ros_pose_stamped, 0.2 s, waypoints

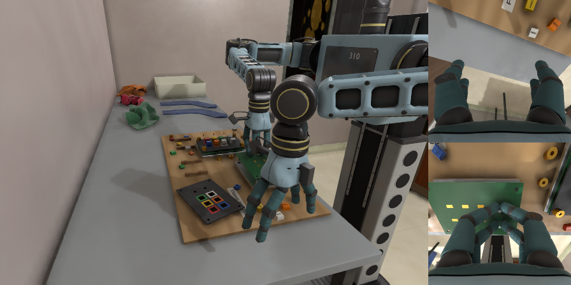R 377 -20 68, 0 0 -100, 1 -100 0, 0, tips 19 -7 131, 19 8 131, -19 8 131, -19 -8 131. L 472 299 93, 0 0 -100, -95 -31 0, 112, tips 19 66 131, 19 -66 131, -19 -66 131, -19 66 131. Base. Camera 693 629 403, -25 -89 -39, -96 27 0
right_pose: {position: {x: 0.3770, y: -0.0199, z: 0.0683}, orientation: {x: 1.000, y: 0.003, z: 0.001, w: 0.000}}
right_gripper: {position: 0.0000}
right_thumb: {thumb_x: 0.0189, thumb_y: -0.0069, thumb_z: 0.1307}
right_index: {index_x: 0.0186, index_y: 0.0081, index_z: 0.1310}
right_middle: {middle_x: -0.0186, middle_y: 0.0081, middle_z: 0.1308}
right_ring: {ring_x: -0.0186, ring_y: -0.0077, ring_z: 0.1308}
left_pose: {position: {x: 0.4715, y: 0.2986, z: 0.0934}, orientation: {x: 0.808, y: -0.589, z: 0.000, w: 0.001}}
left_gripper: {position: 0.1117}
left_thumb: {thumb_x: 0.0186, thumb_y: 0.0661, thumb_z: 0.1310}
left_index: {index_x: 0.0186, index_y: -0.0661, index_z: 0.1310}
left_middle: {middle_x: -0.0186, middle_y: -0.0661, middle_z: 0.1310}
left_ring: {ring_x: -0.0186, ring_y: 0.0661, ring_z: 0.1310}
base: {forward: 0.0000, left: 0.0000, turn_left: 0.000}

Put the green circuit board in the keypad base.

right_pose: {position: {x: 0.3767, y: -0.0196, z: 0.0677}, orientation: {x: 1.000, y: 0.003, z: 0.001, w: 0.000}}
right_thumb: {thumb_x: 0.0180, thumb_y: 0.0052, thumb_z: 0.1247}
right_index: {index_x: 0.0196, index_y: -0.0128, index_z: 0.1190}
right_middle: {middle_x: -0.0176, middle_y: -0.0119, middle_z: 0.1198}
right_ring: {ring_x: -0.0176, ring_y: 0.0123, ring_z: 0.1198}
left_pose: {position: {x: 0.4715, y: 0.2986, z: 0.0933}, orientation: {x: 0.808, y: -0.589, z: 0.000, w: 0.001}}
base: {forward: 0.0000, left: -0.0001, turn_left: 0.000}
